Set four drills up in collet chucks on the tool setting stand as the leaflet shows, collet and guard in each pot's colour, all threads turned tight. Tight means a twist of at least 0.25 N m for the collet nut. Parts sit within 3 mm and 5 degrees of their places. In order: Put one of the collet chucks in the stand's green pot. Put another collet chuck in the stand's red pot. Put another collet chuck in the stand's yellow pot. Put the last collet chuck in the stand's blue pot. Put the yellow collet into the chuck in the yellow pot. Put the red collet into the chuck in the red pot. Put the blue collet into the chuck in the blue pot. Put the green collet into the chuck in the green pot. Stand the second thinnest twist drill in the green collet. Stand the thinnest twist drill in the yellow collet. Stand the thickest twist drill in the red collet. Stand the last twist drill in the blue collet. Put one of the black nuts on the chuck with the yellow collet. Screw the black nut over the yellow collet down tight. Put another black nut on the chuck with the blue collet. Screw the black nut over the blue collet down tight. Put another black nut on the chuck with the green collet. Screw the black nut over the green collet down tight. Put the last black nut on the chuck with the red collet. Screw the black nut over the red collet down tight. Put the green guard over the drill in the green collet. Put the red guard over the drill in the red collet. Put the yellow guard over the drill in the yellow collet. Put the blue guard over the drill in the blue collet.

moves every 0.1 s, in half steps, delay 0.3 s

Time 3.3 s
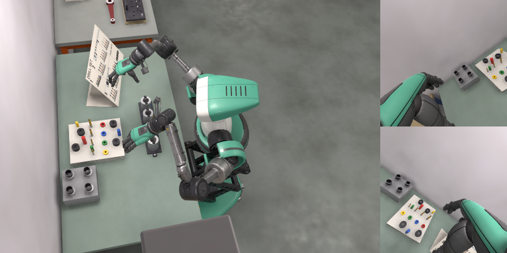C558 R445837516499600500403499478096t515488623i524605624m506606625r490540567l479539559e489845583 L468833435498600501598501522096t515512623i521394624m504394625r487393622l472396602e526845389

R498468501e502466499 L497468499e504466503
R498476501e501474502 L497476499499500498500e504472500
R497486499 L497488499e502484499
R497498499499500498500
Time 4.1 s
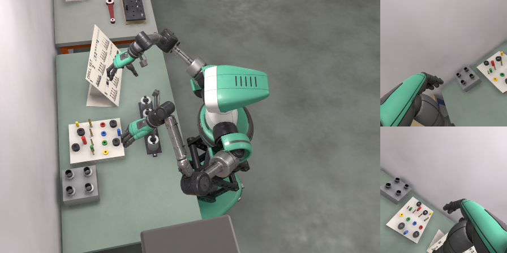C558 R444827516500600500403500478096t515488623i524605624m506606625r490540567l479539559e490834583 L468822435499600500598501521096t515512623i521394624m504394625r487393622l472396602e527834390

B499501502
B497503511
B494505525
B491508539
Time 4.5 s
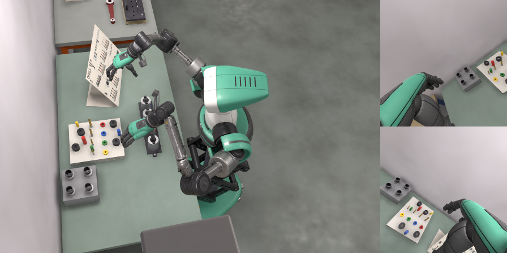C558 R444827516500600500403500478096t515488623i524605624m506606625r490540567l479539559e490834582 L467822435499600500598501521096t515512623i521394624m504394625r487393622l472396602e527834390

L506498494503500501500 B488512551
B485514561
B483515568
B482515571
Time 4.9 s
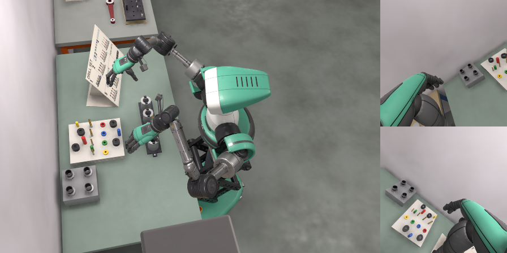C558 R445827506500600500404500471096t515488623i524605624m506606625r490540567l479539559e487834575 L474822427500600500596501528096t515512623i521394624m504394625r487393622l472396602e537834386

B483515571
B483515569
B485514563
B487512553
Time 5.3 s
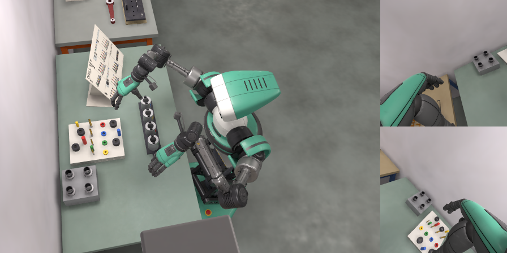C558 R455827477500600500412500452096t515488623i524605624m506606625r490540567l479539559e481834554 L499822405499600501588500547096t515512623i521394624m504394625r487393622l472396602e568834378

B490509542
B493506528
B497503513
hold
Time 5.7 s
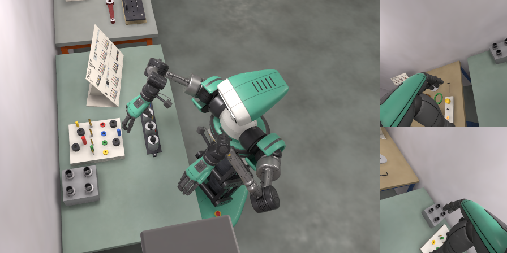C558 R468826452500600500423500437096t515488623i524605624m506606625r490540567l479539559e480834532 L525822390499600501578501563096t515512623i521394624m504394625r487393622l472396602e598834376

hold
hold
hold
hold
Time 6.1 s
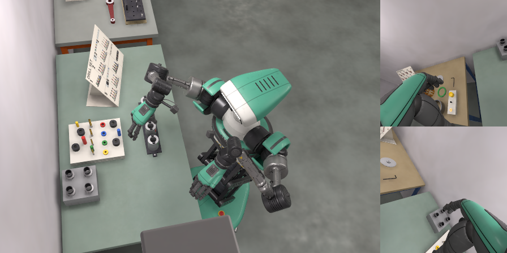C558 R473826446500600500426500433096t515488623i524605624m506606625r490540567l479539559e480834527 L533822387499600500575501567096t515512623i521394624m504394625r487393622l472396602e607834377

hold
hold
hold
hold
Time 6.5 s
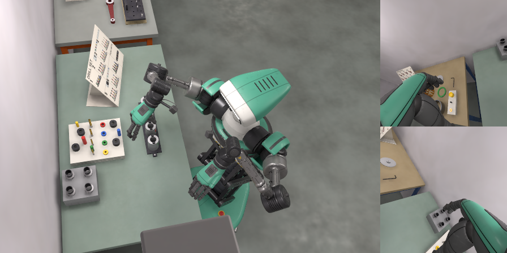C558 R472827446500600500426500433096t515488623i524605624m506606625r490540567l479539559e480834527 L533822387499600500575501567096t515512623i521394624m504394625r487393622l472396602e607834377

R487516501500502500500t500502500i500496501m500498500e500502512
R472534500500506500500t500507501i500490501m500493500e499504523
R454552500500510500500t500511501i500486501m500488500
R440566499500512500500t500514501i500488500m500488500
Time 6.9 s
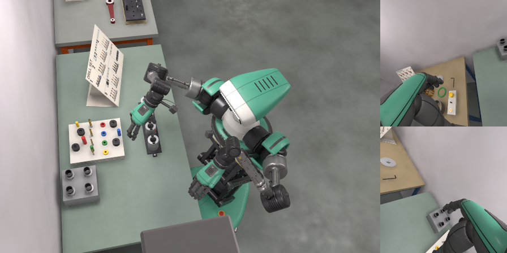C558 R472827446500600500426500433096t515488623i524605624m506606625r490540567l479539559e480834527 L532822387499600500575501567096t515512623i521394624m504394625r487393622l472396602e606834377

R435576498500512500500t500512500i500489500m500488500
R435576498498512501500t500511500i500489500m500488500
R436576500498512501500t500513500i500489500m500488500
R436576500500512500500t500506500i500496500m500489500
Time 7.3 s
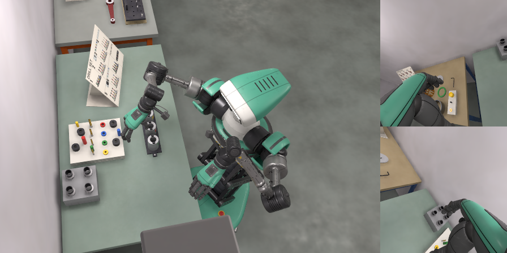C558 R463837446500600500422500438080t515499624i524591626m506595625r490540567l479539559e479838531 L533822387499600500575501567096t515512623i521394624m504394625r487393622l472396602e606834377

R436576500501512502500t500504500i500496500m500495500
R433576499501514502500t500503500m500497500
R435576498500514500500t500502500
R435576498498512501500t501512499i500494499m500493499r500500497l500500499
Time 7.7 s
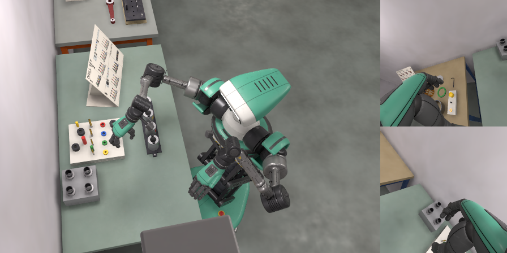C558 R448854445501600500416501445052t515513624i524579626m506581625r490540567l479539559e477845534 L533822387499600500575501567096t515512623i521394624m504394625r487393622l472396602e606834377

R436576500499512503500t500501500i500499500m500499500r500500499l500501500
R436574500499514503500i500501500l500500501
R436576500498514501500t499496500r500500501l500500501
R435576498500512500500
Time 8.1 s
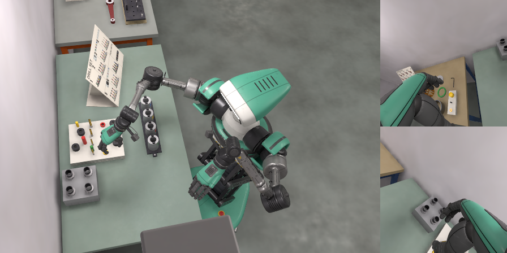C558 R434871445501600500412501453045t515517624i524576625m506577625r490540566l479539559e475852535 L532822387499600500575501567096t515512623i521394624m504394625r487393622l472396602e606834377

R435576498500512500500
R435576498499514503500
R437576499499514503500
R440576499498512501500
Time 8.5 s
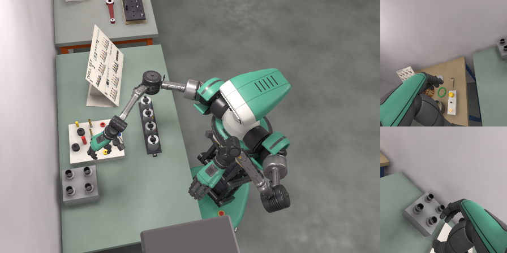C558 R419888444501600500407501462046t515517624i524577625m506577625r490540566l478539560e474857531 L533822387499600500575501567096t515512623i521394624m504394625r487393622l472396602e606834377

R444572499499512503500
R453562499499510503500
R469548497498508501500
R480536497500506500500
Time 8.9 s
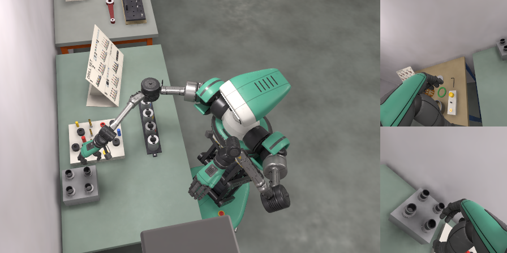C558 R405905444501600500404501471046t515516624i524577625m506577625r490540566l478539560e473863524 L533822387499600500575501567096t515512623i521394624m504394625r487393622l472396602e606834377

R492518498
hold
R500498500499500503500
hold
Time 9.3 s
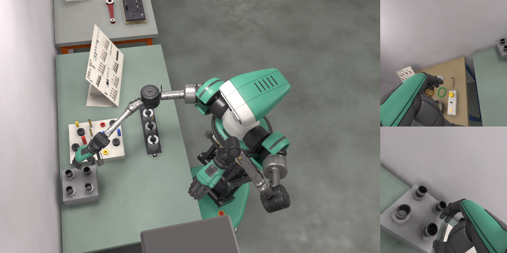C558 R397917444501600500403501478046t515516624i524577625m506577625r490540566l478539560e474867517 L532822387499600500575501567096t515512623i521394624m504394625r487393622l472396602e606834377

hold
R500508496
R500518491
R501530493
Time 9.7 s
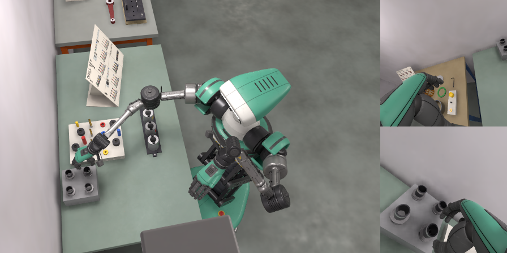C558 R397918444500600500402500478046t515516624i524577625m506577625r490540566l478539560e474867517 L533822387499600500575501567096t515512623i521394624m504394625r487393622l472396602e606834377

R501538497
R500536500
R500528500
R502524499
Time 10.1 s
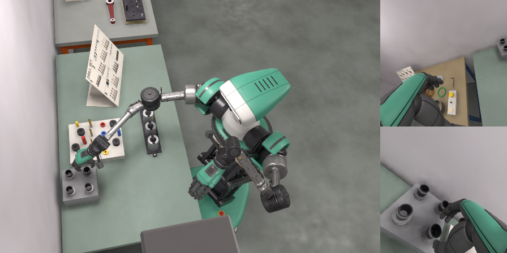C558 R397921442500600500402500478046t515516624i524577625m506577625r490540566l478539560e474869515 L533822387499600500575501567096t515512623i521394624m504394625r487393622l472396602e606834377

R502520499
R500510500
hold
hold
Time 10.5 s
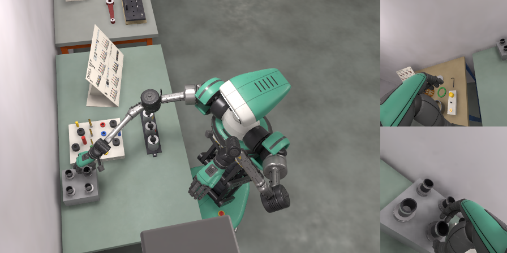C558 R397929442500600500402500478046t515516624i524577625m506577625r490540566l478539560e475872514 L532822387499600500575501567096t515512623i521394624m504394625r487393622l472396602e606834377

Rt500503500i500497500m500497500
Rt500505500i500495500m500495500
Rt500505500i500495500m500495500
Rt500504500i500495500m500495500
Rt500504500i500495500m500495500
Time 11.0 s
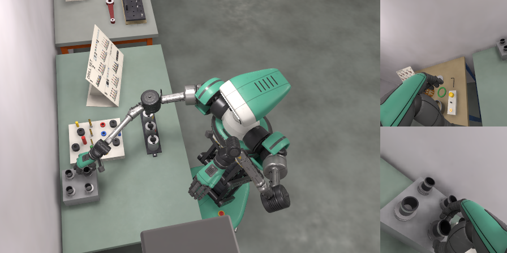C558 R397930442500600500402500478045t515517624i524577625m506577625r490540566l478539560e475872514 L533822387499600500575501567096t515512623i521394624m504394625r487393622l472396602e606834377

Ri500495500m500495500
Rt500503500i500495500m500495500
Rt500503500i500495500m500495500
Rt500504500i500499500m500499500
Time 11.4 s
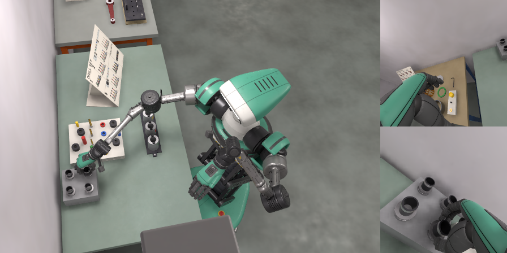C558 R397930442500600500402500478033t515522624i524570625m506570625r490540566l478539560e475872514 L533822387499600500575501567096t515512623i521394624m504394625r487393622l472396602e606834377

Rt500506499i499496499m500497499r500500499l500500499
Rt501513497i499493498m500494497r500500497l501500497
Rt502516495i499491497m500492496
Rt502512497i499493498m500494497r500500497l501501497
Rt502513497i499491498m500492498r500500497l501501497
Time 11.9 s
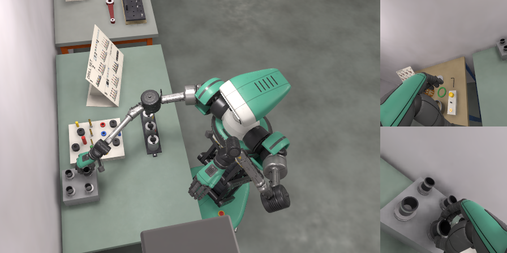C558 R397930442500600500402500478027t515525624i524567626m506566626r490540566l478539559e475872514 L533822387499600500575501567096t515512623i521394624m504394625r487393622l472396602e606834377

Rm500493498
Rr500500497l500500498
hold
Rr500501497l500500498
hold
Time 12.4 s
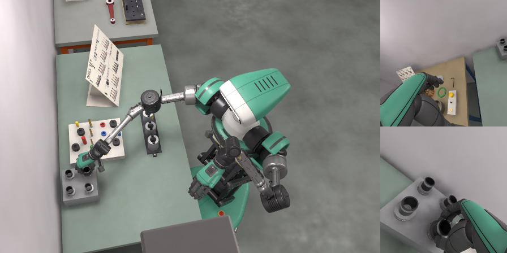C558 R397930442500600500402500478025t515526624i524566626m506565625r490540561l479540555e475872514 L532822387499600500575501567096t515512623i521394624m504394625r487393622l472396602e606834377

R502498499
Rt502514497r500501498l500501499
hold
R502498499
Rr499501499l500501499
hold
R502486499
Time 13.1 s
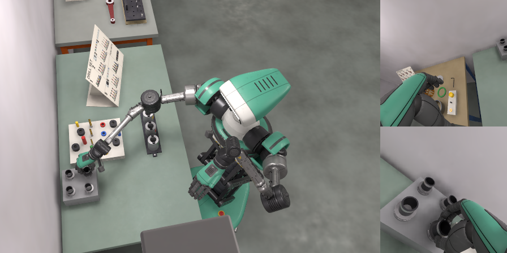C558 R397930442500600500402500478025t515526624i524566626m506565625r490542557l478541552e475872514 L532822387499600500575501567096t515512623i521394624m504394625r487393622l472396602e606834377

R503468501
R500448500t502515496r500501500
R500434500t502517495i498490497m500492497
R503430501t502519495i498489497
R503434501t501520494m499491496
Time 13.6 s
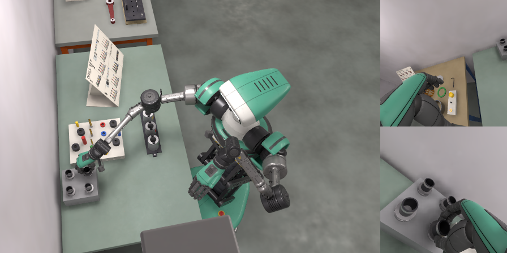C558 R397928442500600500402500478025t515525624i524566626m506565625r489542556l478542551e475871515 L532822387499600500575500567096t515512623i521394624m504394625r487393622l472396602e606834377

R508446507
R520458516
R542466529
R564472544
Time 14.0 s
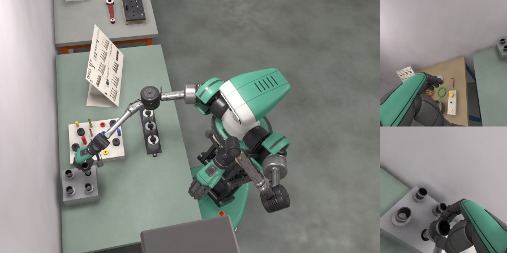C558 R397914442500600500402500478025t516526624i524566626m506565625r490543556l478542551e474866516 L532822387499600500575501567096t515512623i521394624m504394625r487393622l472396602e606834377

R577478555
R582482560i498488496m501492497
R583486559
R584488556
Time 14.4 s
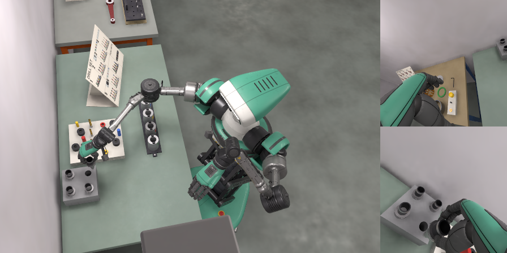C558 R406907448499600500402499478024t515526624i524566626m505564625r490543556l478542551e474863528 L532822387499600501575500567096t515512623i521394624m504394625r487393622l472396602e606834377

R584490556
R583490559
R583490559
R583490559
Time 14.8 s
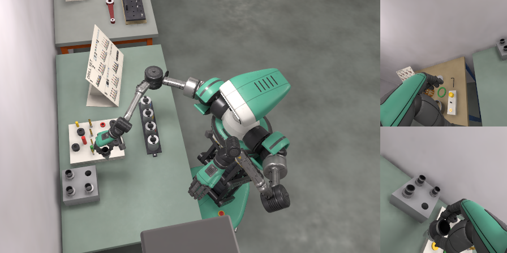C558 R423905461499600500402499478024t515526624i524566626m506564625r490543556l478542551e477863548 L532822387499600501575500567096t515512623i521394624m504394625r487393622l472396602e606834377

R579492554
R571492549501502497500
R559494540
R542494529
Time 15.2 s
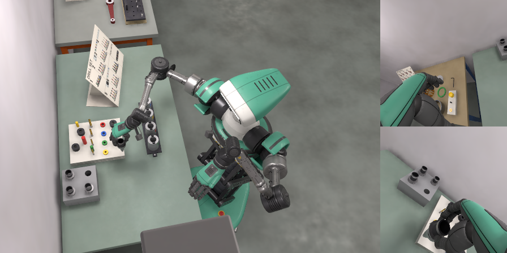C558 R441903474499600500402499478024t515526624i524566626m506564625r490543556l478542551e485863563 L532822387499600501575500567096t515512623i521394624m504394625r487393622l472396602e606834377

R526496518
R511496508
hold
hold
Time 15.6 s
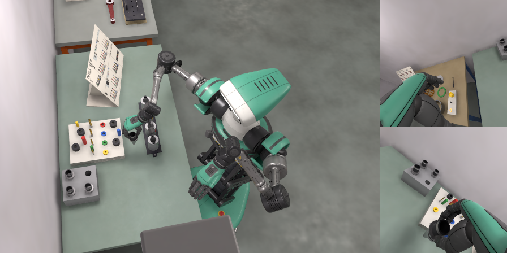C558 R454903483499600500402499479024t515526624i524566626m506564625r490543556l478542551e492863573 L533822387499600501575501567096t515512623i521394624m504394625r487393622l472396602e606834377

hold
Rm500493498 B496501500
B484505500
B470510500
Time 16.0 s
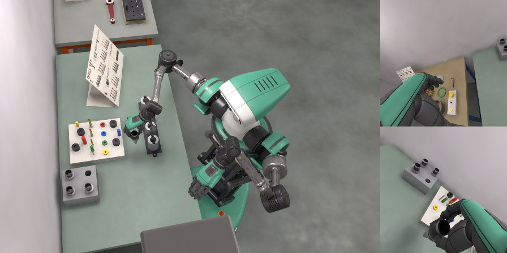C558 R455903484500600500402500479024t515526624i524566626m506564625r490543556l478542551e493863574 L532822387499600500575501567096t515512623i521394624m504394625r487393622l472396602e606834377

B459513500
B455513500
B459512500
B471509499
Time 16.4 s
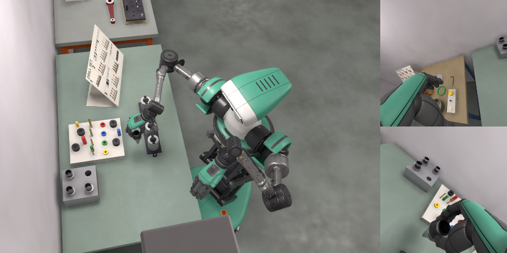C558 R460904486501600501402501479024t515526624i524566626m506564625r490543556l478542551e499863577 L536823389500600501575500567096t515512623i521394624m504394625r487393622l472396602e613834380

B486504499
hold
hold
hold
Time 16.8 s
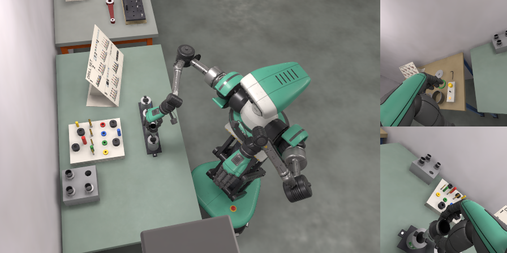C558 R480901496499600500402499479024t515526624i524566626m506564625r490543556l478542551e515863585 L558821399498600500575502566096t515512623i521394624m504394625r487393622l472396602e629834387

hold
hold
hold
hold
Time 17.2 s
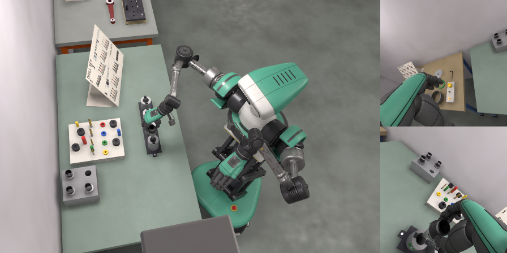C558 R477903494501600500402501479024t515526624i524566626m506564625r490543556l478542551e516863585 L554823397499600501575500566096t515512623i521394624m504394625r487393622l472396602e629834388

R496500497
hold
R503496501
R502504503
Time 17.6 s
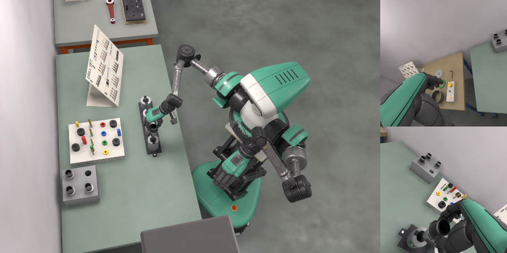C558 R479902495500600500402500479024t515526624i524566626m506564625r490543556l478542551e516863585 L556822398499600500575501566096t515512623i521394624m504394625r487393622l472396602e630834388

R500516504
R497522504
R497522504
R499520503
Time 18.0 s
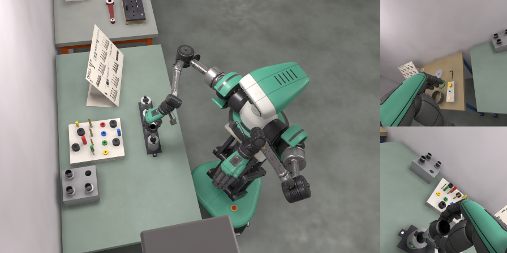C558 R478903495500600500402500479024t515526624i524566626m506564625r490543556l478542551e516863585 L556822398499600500575501566096t515512623i521394624m504394625r487393622l472396602e629834388

R501520502
R501522502
R501526502
R501536502
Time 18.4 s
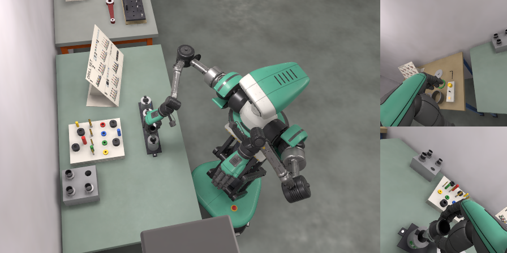C558 R478909496500600500402500479024t515526624i524566626m506564625r490543556l478542551e517863586 L555822398499600500575501566096t515512623i521394624m504394625r487393622l472396602e629834388

R500546500
R500548500t503519494
R503544501
R503532501
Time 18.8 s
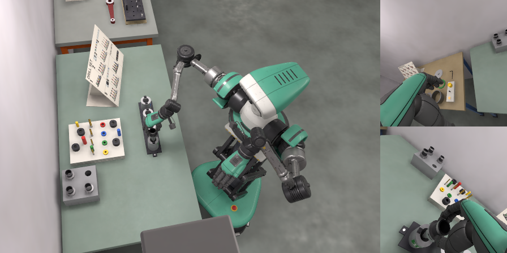C558 R478916496500600500402500479024t515526624i524566626m506564625r490543556l478542551e517864586 L555822398499600500575501566096t515512623i521394624m504394625r487393622l472396602e629834388

R502520499
R502506499
hold
hold
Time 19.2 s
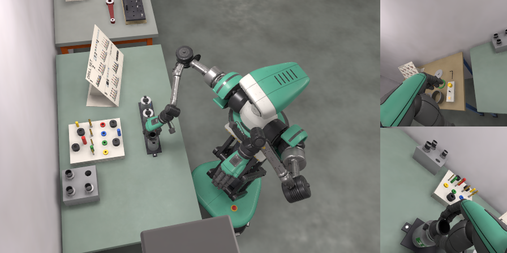C558 R478926496500600500402500479024t516527624i524566626m506564625r490543556l478542551e516865585 L555822398499600500575501566096t515512623i521394624m504394625r487393622l472396602e629834388

R500498500t501515496i498490497m500494498
Rt501506499i499496499m500498499
Rt500499500i500501500m500501500
Rt500499500
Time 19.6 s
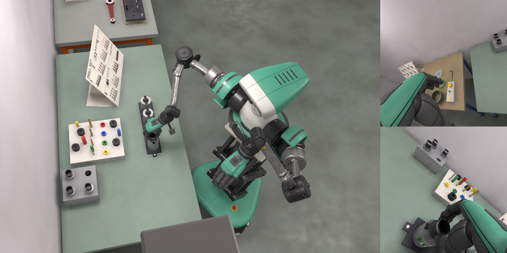C558 R478928496500600500402500479024t516527624i524566626m506564625r490543556l478542551e516865585 L555822398499600500575501566096t515512623i521394624m504394625r487393622l472396602e629834388

Rt500499500i500502500m500502500
Rt500499500i500502500m500502500
Rt500496500i500506500m500506500r500500501l500500501
Rt500491500i500509500m500511500r500498503l501498503
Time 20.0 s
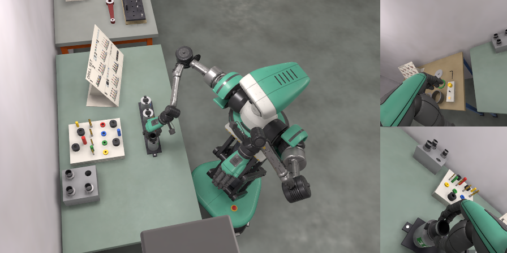C558 R478927496500600500402500479028t516524624i524568626m506566626r490543556l478542551e516865585 L556822398499600500575501566096t515512623i521394624m504394625r487393622l472396602e629834388

Rt500492500r500497504l501497504
Rt500496500r500498506l500499504
Rl500500502
Rl500500502
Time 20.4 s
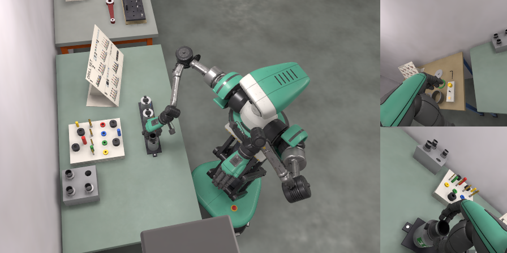C558 R478927496500600500402500479042t515518624i524575626m506574626r490542558l478541553e516865585 L556822398499600500575501566096t515512623i521394624m504394625r487393622l472396602e629834388

R500498500r500500502
R500482500r500500502l501500502
R500462500r500500502
R495456498r500500502l501500502
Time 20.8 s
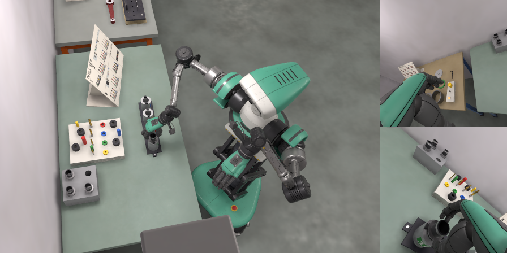C558 R478927496500600500402500479047t515516624i524577626m506578626r490540563l478540556e516865585 L556822398499600500575501566096t515512623i521394624m504394625r487393622l472396602e629834388

R485458494500502500500
R457468485500504500500
R429476476500506500500l500500501
R412484469500506500500
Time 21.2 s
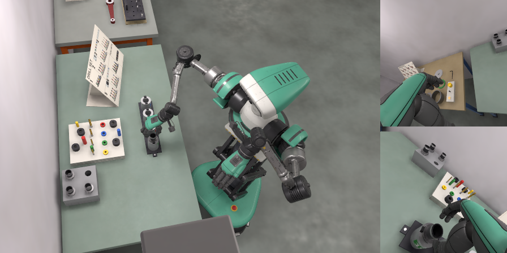C558 R477920496500600500402500479047t515516624i524578626m506578626r490540566l479539558e516865586 L556822398499600500575501566096t515512623i521394624m504394625r487393622l472396602e629834388

R405488466500506500500
R402492465500508500500e461502439
R402494465499508503500e464500436
R401496466499506503500e467500434
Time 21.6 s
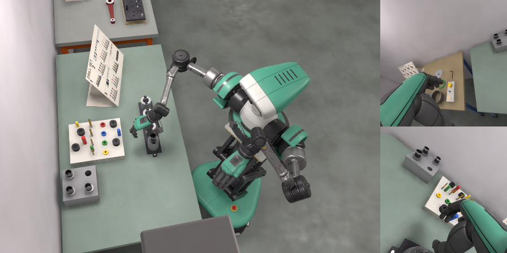C558 R461915490501600500401501483047t515516624i524578626m506578625r490540566l479539559e511865579 L555822398499600500575501566096t515512623i521394624m504394625r487393622l472396602e629834388

R401500466499506503500
R401500466499508503500
R403504467499508503500
R410506470499506503500
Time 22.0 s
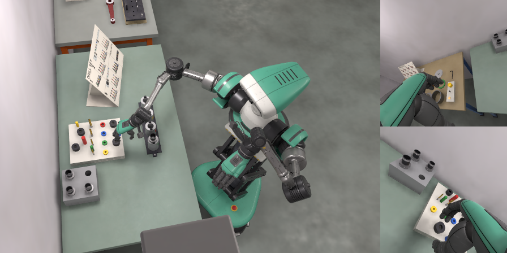C558 R439914482501600500401501488047t515516624i524578626m506578625r490540566l479539560e503866564 L556822398499600500575501566096t515512623i521394624m504394625r487393622l472396602e629834388

R421508473501506502500
R440510479500506504500
R460514486500504504500
R479512496
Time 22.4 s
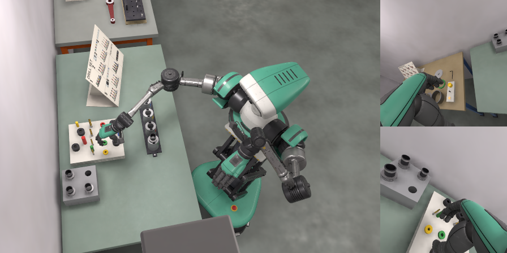C558 R419915475502600500400502493047t515516624i524578626m506578626r490540566l479539560e498867546 L555822398499600500575501566096t515512623i521394624m504394625r487393622l472396602e629834388

hold
hold
hold
hold
